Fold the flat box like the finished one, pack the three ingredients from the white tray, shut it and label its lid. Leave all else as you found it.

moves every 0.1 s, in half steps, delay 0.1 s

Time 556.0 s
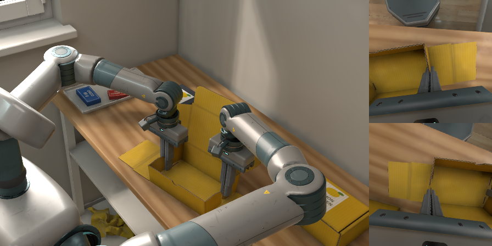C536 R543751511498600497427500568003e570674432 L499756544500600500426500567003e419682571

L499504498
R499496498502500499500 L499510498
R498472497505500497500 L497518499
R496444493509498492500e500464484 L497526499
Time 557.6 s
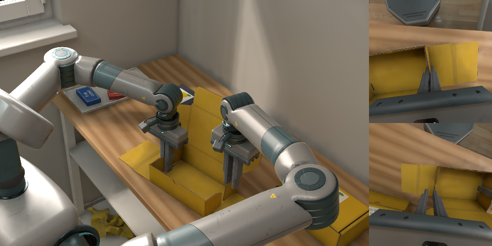C536 R548737504502600506427497569017e573666420 L500758544500600500426500567003e419683571

R599526404506514518491e531542372 L499526498492500491500
R599528404506512518500e523538377 L499526498488500488500
R593534410506512518500 L499526498487500487500
R574554428511510522500
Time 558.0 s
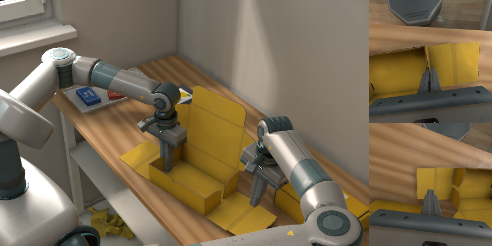C536 R563741489493599510434488574000e579673398 L500758544503600497426504567003e417684572

R552574451515508526500
R527582475519504524500
R509574492518502522500
R489548509517500518500
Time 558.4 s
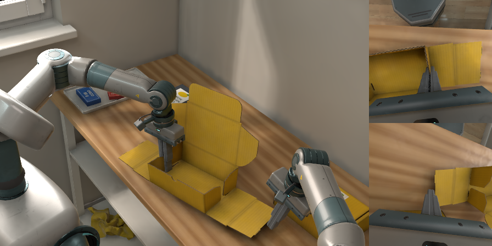C536 R573751479480596518440474575000e580682383 L500758544507600494426509567003e414686573

R477522520518500519500
R474496522521500524500 L499528498501500502500
R480480517525500527510 L497528499506500506500
R488466512521500524508e499512475 L497528499509500511500
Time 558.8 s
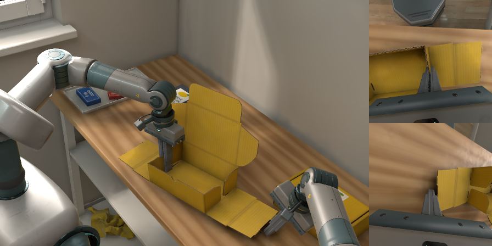C536 R571757481469591527443459572000e580689379 L500758544507600494426509567003e414686573

R488460512516500516513 L497528499509500511500
R488456512509498507500 L497528499507500508500
R487454513504494500540
R478450518505488497500
